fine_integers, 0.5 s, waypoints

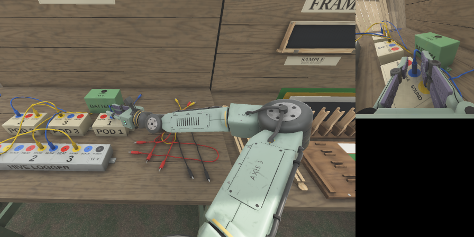R 771 275 94, 51 85 -17, 86 -52 -2, 26. Base. Head 0 40. Camera 241 0 501, 77 0 -64, 0 -100 0
77110,27469,9420,-17557,-9733,-14635,2598,0,0,0,-4,6996

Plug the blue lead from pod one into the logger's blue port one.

75676,24757,11094,-17453,-10228,-14900,2591,0,1,1,-7,6997
